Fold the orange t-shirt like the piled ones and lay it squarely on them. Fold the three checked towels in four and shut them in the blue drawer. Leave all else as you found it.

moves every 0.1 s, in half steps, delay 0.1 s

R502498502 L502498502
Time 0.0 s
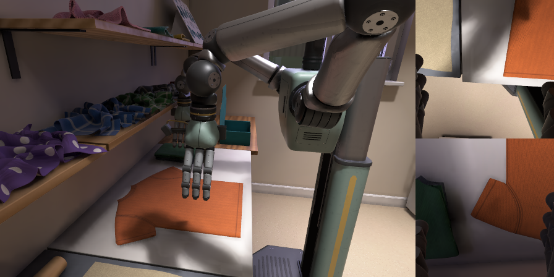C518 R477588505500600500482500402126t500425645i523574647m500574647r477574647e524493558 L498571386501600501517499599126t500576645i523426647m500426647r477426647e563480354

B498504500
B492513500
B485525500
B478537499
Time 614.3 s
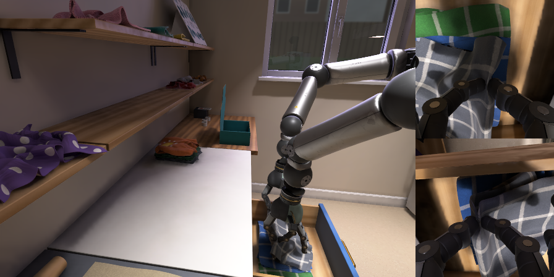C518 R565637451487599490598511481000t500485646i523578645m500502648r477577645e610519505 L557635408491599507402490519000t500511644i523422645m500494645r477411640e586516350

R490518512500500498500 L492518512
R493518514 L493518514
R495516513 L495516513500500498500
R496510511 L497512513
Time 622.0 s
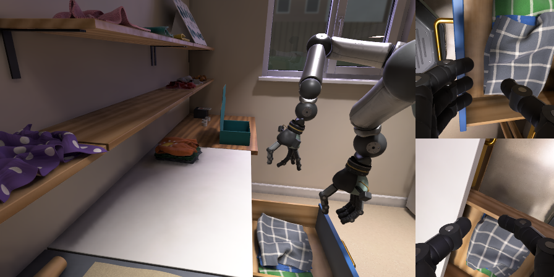C518 R571602479463593508590534527030t500475645i523603629m500523647r477603629e619489527 L601613410480598504404480519029t500526645i523479647m500479647r477479647e585505351

R497486531508486510500e519502529 L544508496501500506500t500498500
R497486531510486510500e522512534 L546512494502500508500t500494498i500502499m500502499r500502499
R496486536510486510500e525516538 L548518494502500508500t500486495i500506498m500507498r500506498
R494488538510486510500e526508535 L548520494502500508500t500499500i500498500m500499500r500499500
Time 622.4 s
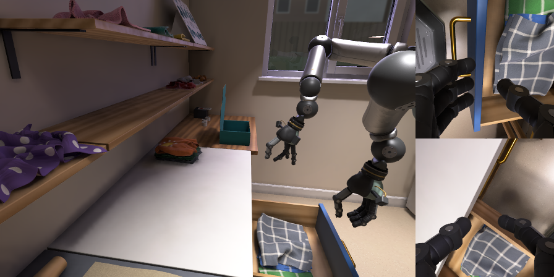C518 R569599486455589509584538540030t500475645i523603629m500523647r477603629e624491535 L610616409475597505405475518022t500521644i523482646m500481646r477482646e584510359

R492488537511486512500e529514537 L544522494502500510500t500503502m500497501
R492488537511484512500e531516538 L542528495502500510500i500496501
R492488537510484510500e530508532 L536530496502500508500e512534571
R491488535512486510500e529508528 L526530498502500508500e512520573
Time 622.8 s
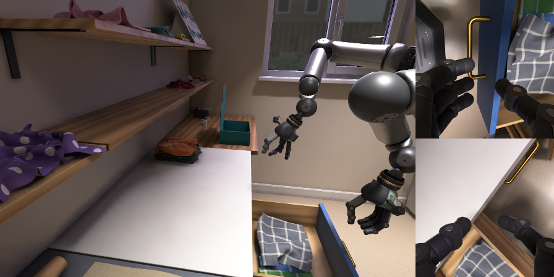C518 R567597495447584510575541552030t500475645i523603629m500523647r477603629e630493543 L619622408469595506407468518023t500521645i523480646m500480646r477480646e585519372

R490488531513486512500e530518532 L514530499502500508500e514520556
R492490530512486510500e531520530 L508536500502500508500e514530536
R492490528512488508500 L504538501502500508500
R491490524512488508500 L504540501501500506500
